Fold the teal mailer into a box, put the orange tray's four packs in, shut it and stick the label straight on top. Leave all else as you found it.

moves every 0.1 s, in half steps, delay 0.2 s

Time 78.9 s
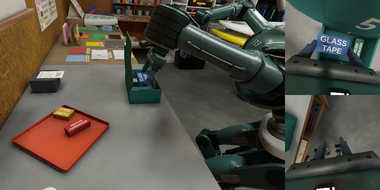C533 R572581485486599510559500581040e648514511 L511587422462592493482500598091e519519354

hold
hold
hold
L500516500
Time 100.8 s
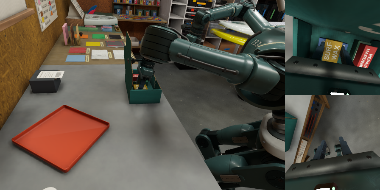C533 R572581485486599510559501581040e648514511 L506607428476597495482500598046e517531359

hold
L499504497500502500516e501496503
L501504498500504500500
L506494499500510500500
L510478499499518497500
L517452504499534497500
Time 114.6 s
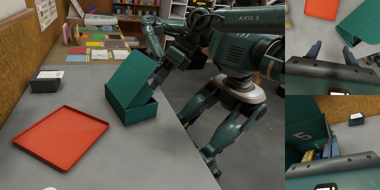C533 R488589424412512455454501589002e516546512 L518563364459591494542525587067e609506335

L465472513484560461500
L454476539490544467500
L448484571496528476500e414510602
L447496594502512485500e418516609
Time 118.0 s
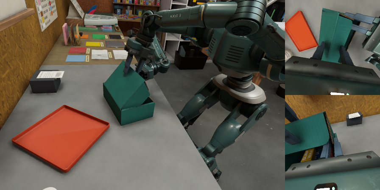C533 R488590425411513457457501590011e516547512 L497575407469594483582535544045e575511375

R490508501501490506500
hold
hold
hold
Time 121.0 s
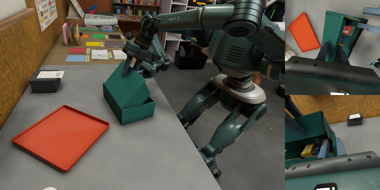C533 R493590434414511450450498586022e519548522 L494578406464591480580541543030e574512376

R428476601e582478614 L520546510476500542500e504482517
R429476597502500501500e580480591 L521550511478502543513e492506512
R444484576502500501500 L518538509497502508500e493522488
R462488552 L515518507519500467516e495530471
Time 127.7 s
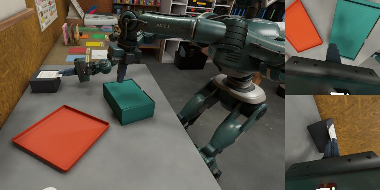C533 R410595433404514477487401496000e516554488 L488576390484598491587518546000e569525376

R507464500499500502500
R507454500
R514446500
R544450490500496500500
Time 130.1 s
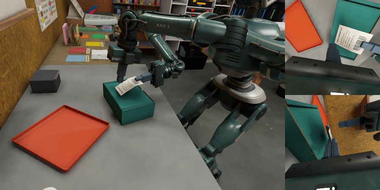C533 R502584406413512453490401494000e515542489 L488576390484598491587518546000e569525376

R496514500502500497500e499500497 L498516506
R493524500504498493500e500500504 L499532513500498500500
R493526500e498504503 L497548519501498498500
R493524500502498497500 L496556521
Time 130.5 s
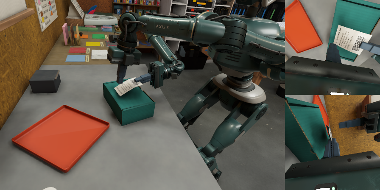C533 R502586406413514453488401493000e515542489 L487578391484598491587518547000e569525377

R497518501 L496546517
R500518500501500498500 L500538512
R500510500 L497530508
L497530505
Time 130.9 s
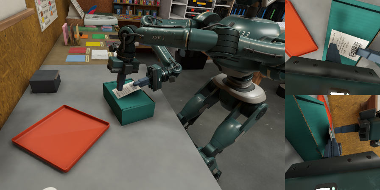C533 R501591407414516452486401491000e515544489 L487589395485598492586517547000e567531379

L497530505
R500500500 L497526505
L498524506
hold
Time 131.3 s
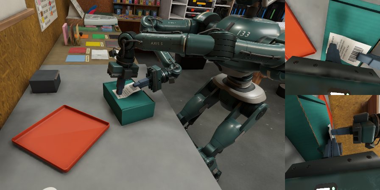C533 R500592406414517452486401491000e515545489 L486594396484598491586518547000e567535380

hold
R500500500498500499513
hold
R500500500
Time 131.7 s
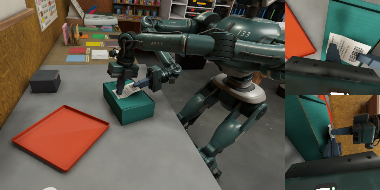C533 R501592406414517452486401490000e515545489 L486594396484598491586518547000e566535381

hold
R505500503
R517498511
R527496517
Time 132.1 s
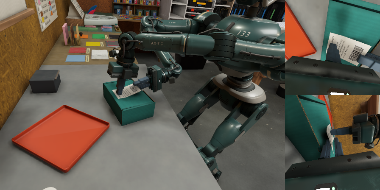C533 R501591407414516452486401491013e515545489 L486594396484598491586518547000e566535381

R534494522e499498502
R535482520500500500527e498488499 L500512507
R528464516 L505494510504500498500
R520454510 L521484518506500490500
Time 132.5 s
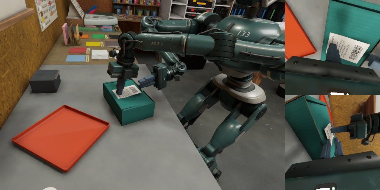C533 R508590411414517452486401491013e515545489 L486594396484598491586518547000e566535381

R513456509 L543486525510500480500e503484495
R507470504 L544500524512500481500
R502488501 L528516516508500488500
L513528506
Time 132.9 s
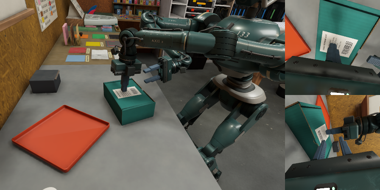C533 R512581413414517452486401491040e515540491 L492592400494600496587507548000e567533380

L503530502
L502528501
hold
hold
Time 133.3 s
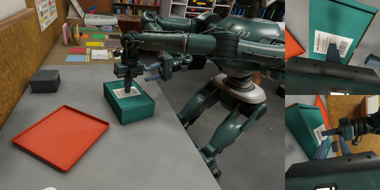C533 R512580413414516452486401491040e515539491 L495594401496600498588504548000e567534378

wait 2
L502518501
L502508501
L502496501
L502488501501500498540
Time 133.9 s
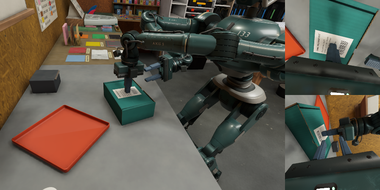C533 R512580413414517452486401491040e515539491 L495594401496600498588504548000e567534378

L500486500500500500540
L498492499500500500540
L498498499500500500540
L500500500500500500540
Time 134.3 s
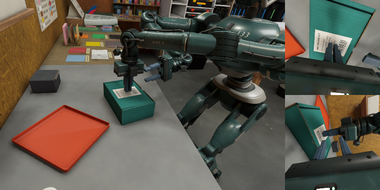C533 R512580413414517452486401491040e515539491 L495593401497600499588503548010e567533378

L500502500500500500537
hold
hold
R500500500
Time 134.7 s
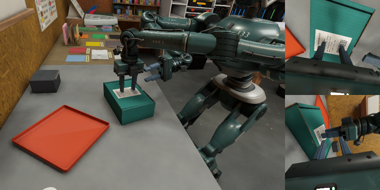C533 R512580413414517452486401491040e515539491 L495592401497600499588503548046e567533378

hold
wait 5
L500510500
L500522500
L500528500
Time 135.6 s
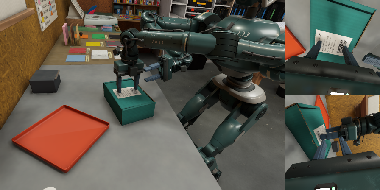C533 R512580413414517452486401491040e515539491 L495593401497600499588503548065e567533378

L500530500
L502530501
L502530501
hold
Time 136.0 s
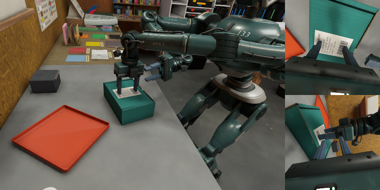C533 R512580413414516452486401491040e515539491 L495594401496600498588505548065e567534378

hold
L500512500
L501490498501500498500e503484499
L510454488500500500500
L526422474499500502500
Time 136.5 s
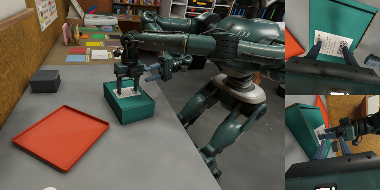C533 R512580413414517452486401491040e515539491 L495594401497600498588504548065e567534378

L546430454497500505500
L564456437496500510500
L577468428495500511500e573444393
L582470424494500510500e580450404
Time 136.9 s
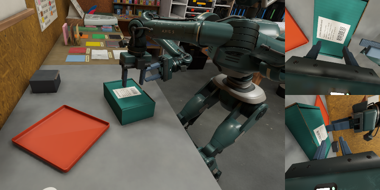C533 R512580413414517452486401491040e515539491 L502582394493600496587508548065e572524368

L581470426495500508500e583462415
L577472428495500508500e585470426
L560478443496500507500e569480447
L542484460498500503500
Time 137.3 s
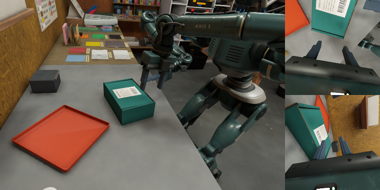C533 R512580413414517452486401491040e515539491 L519575378485599492586517548065e589513346

L521494478497500501500
hold
hold
L500500500
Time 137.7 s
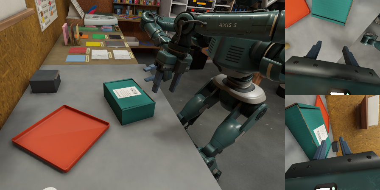C533 R512580413414517452486401491040e515539491 L527572371482598490586521547065e601511338

hold
hold
hold
hold
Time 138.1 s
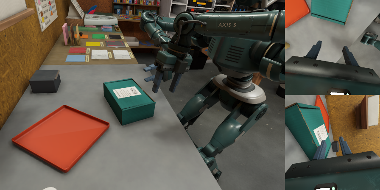C533 R512580413414517452486401491040e515539491 L527572371482598490586520547065e601511338

hold
hold
hold
hold
